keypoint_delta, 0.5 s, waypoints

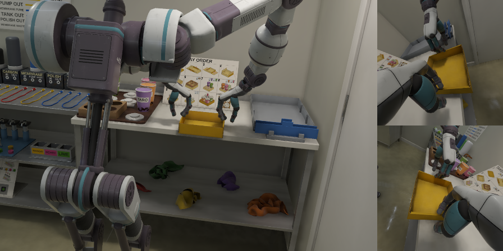R 227 578 1663, 5 100 -2, -84 5 54, 27, tips 22 34 154, 30 82 155, 6 80 155. L -11 578 1693, -6 100 0, -95 -6 -32, 27, tips 21 -34 153, 30 -82 155, 6 -81 155. Base. Camera 1452, 2 35 93, 100 -6 0

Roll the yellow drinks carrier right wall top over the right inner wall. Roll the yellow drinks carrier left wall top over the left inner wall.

R457500536490499478505501508t500500500i500500500m500504500 L552498527504499474497501507t500499500i500501500m500499499 B500500500
